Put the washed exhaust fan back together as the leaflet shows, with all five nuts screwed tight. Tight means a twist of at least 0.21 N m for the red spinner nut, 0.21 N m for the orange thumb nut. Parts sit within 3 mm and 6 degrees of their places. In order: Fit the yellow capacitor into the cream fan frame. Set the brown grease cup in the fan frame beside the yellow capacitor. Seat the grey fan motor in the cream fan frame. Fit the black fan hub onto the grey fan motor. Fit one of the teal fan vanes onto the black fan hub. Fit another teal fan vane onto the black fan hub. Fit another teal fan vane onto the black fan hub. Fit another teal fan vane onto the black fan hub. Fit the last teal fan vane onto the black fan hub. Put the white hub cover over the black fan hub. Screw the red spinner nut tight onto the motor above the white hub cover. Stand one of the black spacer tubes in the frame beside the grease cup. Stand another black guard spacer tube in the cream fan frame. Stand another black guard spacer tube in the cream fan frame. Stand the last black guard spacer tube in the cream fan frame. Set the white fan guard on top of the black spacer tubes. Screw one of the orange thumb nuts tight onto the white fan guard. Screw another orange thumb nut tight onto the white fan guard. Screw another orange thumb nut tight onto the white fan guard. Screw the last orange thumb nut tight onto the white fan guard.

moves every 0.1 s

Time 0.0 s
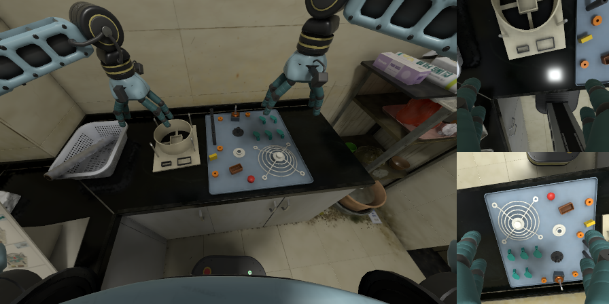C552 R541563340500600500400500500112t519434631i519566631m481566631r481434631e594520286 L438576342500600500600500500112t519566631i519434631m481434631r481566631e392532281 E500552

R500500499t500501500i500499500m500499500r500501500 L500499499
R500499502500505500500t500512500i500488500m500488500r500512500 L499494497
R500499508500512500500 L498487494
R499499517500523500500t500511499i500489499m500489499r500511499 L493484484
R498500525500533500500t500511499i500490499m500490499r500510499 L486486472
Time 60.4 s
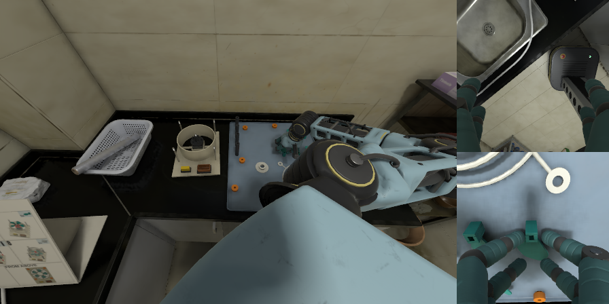C551 R566641369501596529400500503016t518485631i519517631m481516631r481485631e602562291 L401567189500600500566500575112t519566631i519434631m481434631r481566631e430548128 E452551

Rt500504500i500496500m500496500r500505500
Rt500504500i500496500r500505500
Rt500499500i500496500m500496500r500505500
Ri500501500r500505500
Rm500496501r500505500
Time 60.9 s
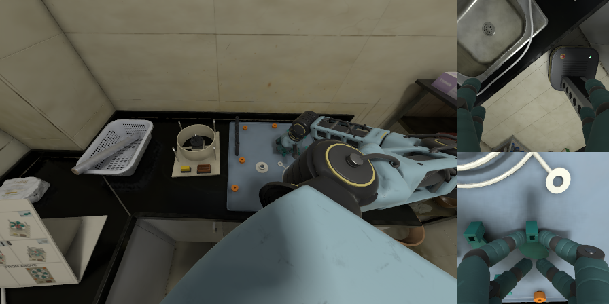C551 R566641369501596529400500503012t518486631i519513631m481511631r481492631e602562291 L401567189500600500566500575112t519566631i519434631m481434631r481566631e430548128 E452551

Rm500496501
Rm500496500
Rt500501500i500499500m500498499r500502499
Rt500510496i500485494m500485492r500515492
Rt500505500i500496500m500496499r500502499
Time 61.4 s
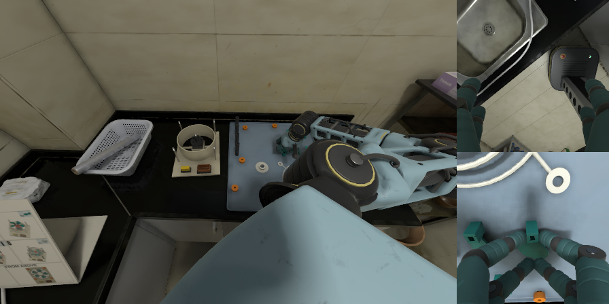C551 R566641369501596529400500503009t518487631i519513630m481507631r481495631e602562291 L401567189500600500566500575112t519566631i519434631m481434631r481566631e430548128 E452551

Rt500503499i500496499m500494498r500506498
Rt500512495i500483492m500481490r500519490
Rt500520488i500470481m500469479r500531478
Rt500522487i500466478m500466475r500534474
R500498500t500522488m500466475
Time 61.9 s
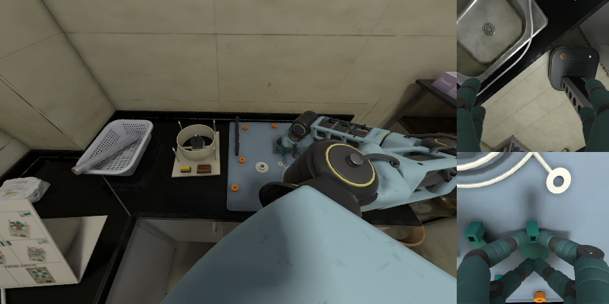C551 R566641369501596529400500503006t518489629i519512630m481506631r481497631e602562291 L401567189500600500566500575112t519566631i519434631m481434631r481566631e430548128 E452551

R500490500
R498480500
R490472501t500521489
R479468503500501500500e499497507
R462468507500502499500e495502522
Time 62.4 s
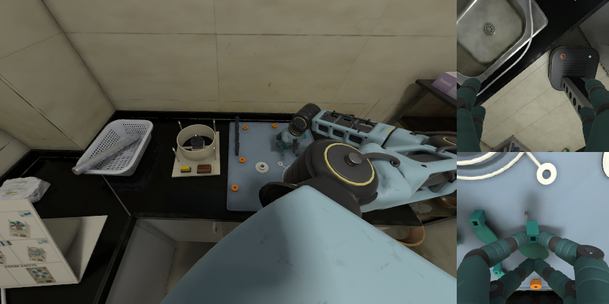C551 R563633370501595530400500503006t518489629i519512630m481506631r481497631e602560291 L401567189500600500566500575112t519566631i519434631m481434631r481566631e430548128 E452551

R446469510500503500500
R434472512500504500500
R429475513500504500500
R426478513500504500500
R425481513500504500500
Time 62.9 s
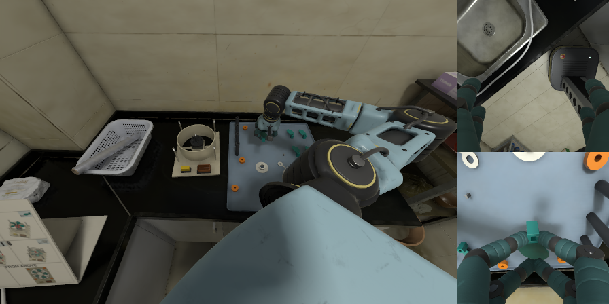C551 R535621374503596529400500509006t518489629i519512630m481506631r481497631e595558313 L401567189500600500566500575112t519566631i519434631m481434631r481566631e430548128 E452551

R425483513500504501500
R424485513500503501500
R424486513500503501500
R423488512500503500500e433480544
R423491512501504501500e429481538
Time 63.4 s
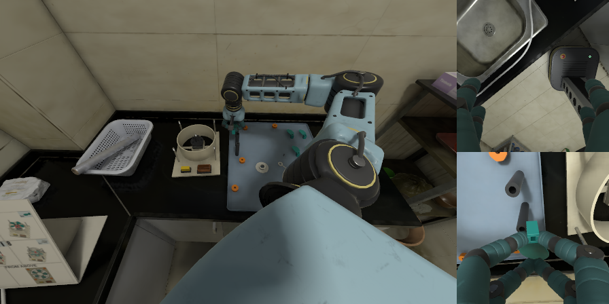C551 R502615380505596528401501515006t518489629i519512630m481506631r481497631e570551338 L401567189500600500566500575112t519566631i519434631m481434631r481566631e430548128 E452551

R424493513501504501500e425482530
R426497513501504501500e426486521
R430502512501503501500i500466477
R441509510501502501500
R455516507
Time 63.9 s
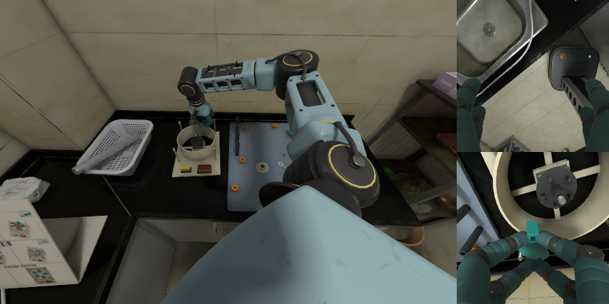C551 R471614385507596528402501521006t518489629i519511630m481506631r481497631e539546347 L401567189500600500566500575112t519566631i519434631m481434631r481566631e431548127 E452551

R475521504501501501500
R490521503
R499515502
hold
hold
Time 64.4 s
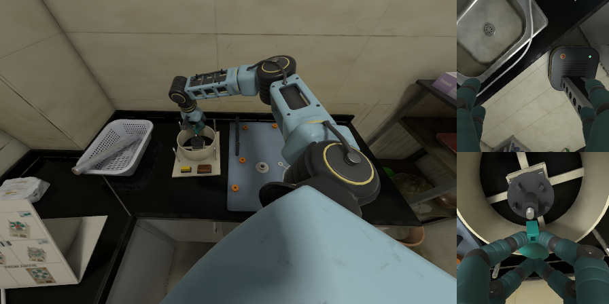C551 R464621387507595529402500522006t518489629i519511630m481506631r481497631e530549347 L401567188500600500566500575112t519566631i519434631m481434631r481566631e431548127 E452551

hold
hold
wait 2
R502500499
hold
R502499499
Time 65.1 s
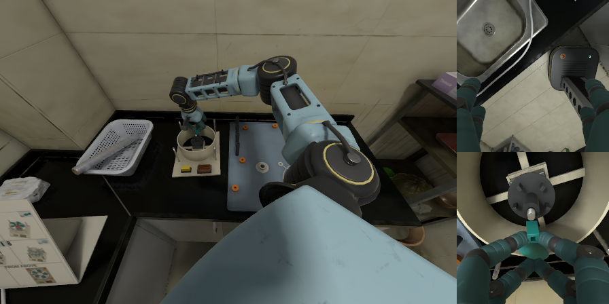C551 R464622387507595529402500522006t518489629i519511630m481506631r481497631e531549347 L401567189500600500566500575112t519566631i519434631m481434631r481566631e431548127 E452551

hold
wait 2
R501503500
R500505500500499500500
R500508500
R500508500
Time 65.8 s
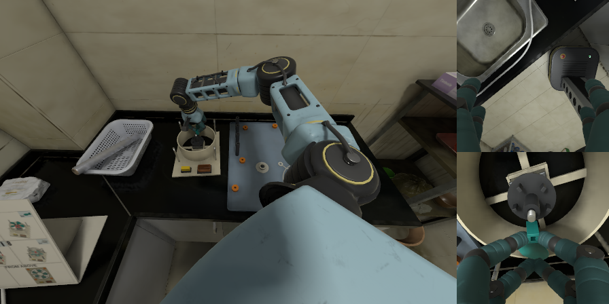C551 R464623387507595529402500521006t518489629i519511630m481506631r481497631e530550347 L401567189500600500566500575112t519566631i519434631m481434631r481566631e431548127 E452551

R501507500
R501504500
R501504500
R501505499
Rt500520490i500466476
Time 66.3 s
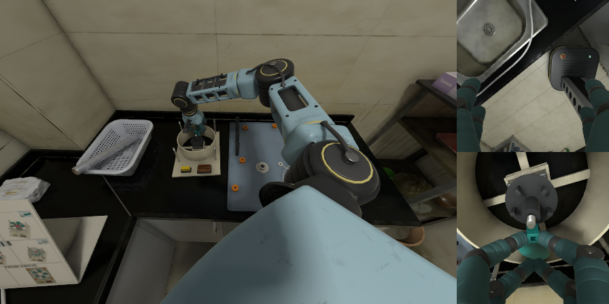C551 R464626387507595529402500521006t518489629i519511630m481506631r481497631e530551347 L401567189500600500566500575112t519566631i519434631m481434631r481566631e431548127 E452551

hold
hold
hold
R501502500
R501505500
